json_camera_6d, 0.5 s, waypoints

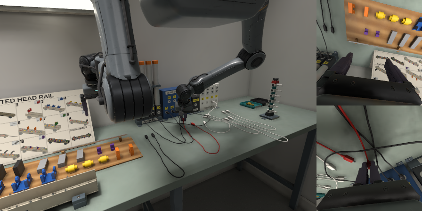R 155 80 991, 10 72 69, -99 1 13, 12. L -263 20 713, -5 86 51, -90 18 -39, 94. Base. Camera 428, -5 -95 -31
{"right": {"position": [0.155, 0.080, 0.991], "rotation": [-0.085, 0.693, -0.716, -0.992, 0.010, 0.127], "gripper": 0.012}, "left": {"position": [-0.263, 0.020, 0.713], "rotation": [0.423, 0.486, -0.765, -0.905, 0.177, -0.388], "gripper": 0.094}, "base": [0.000, 0.000, 0.000]}

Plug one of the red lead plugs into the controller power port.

{"right": {"position": [0.219, 0.000, 1.068], "rotation": [0.326, 0.661, -0.676, -0.940, 0.149, -0.307], "gripper": 0.000}, "left": {"position": [-0.262, 0.020, 0.714], "rotation": [0.423, 0.487, -0.764, -0.905, 0.177, -0.388], "gripper": 0.094}, "base": [0.000, 0.000, 0.000]}
